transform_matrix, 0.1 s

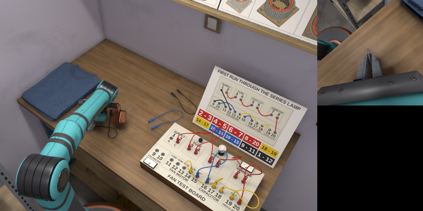R 481 52 16, -25 43 -87, 87 49 0, 11. Camera -350 -359 1153, 66 6 -75, 9 -100 -1
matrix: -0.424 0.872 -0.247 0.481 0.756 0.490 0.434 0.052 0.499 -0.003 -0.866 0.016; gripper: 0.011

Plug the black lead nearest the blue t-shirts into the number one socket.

matrix: -0.424 0.871 -0.246 0.481 0.756 0.490 0.434 0.052 0.499 -0.002 -0.867 0.019; gripper: 0.000
